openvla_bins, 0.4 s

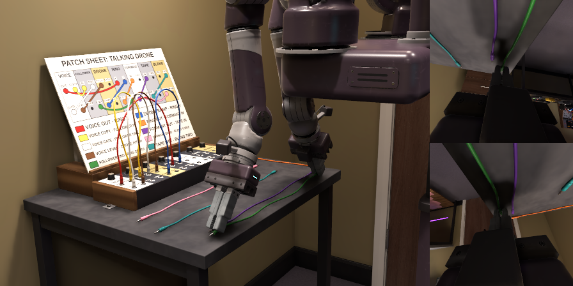R 271 67 1315, 34 68 65, -81 -15 57, 6. L 3 158 970, -33 92 -23, 80 14 -59, 6. Base. Camera 409, -3 -97 -24

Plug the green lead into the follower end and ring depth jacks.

114 104 130 89 122 151 0 115 101 129 165 134 98 1 128 128 128
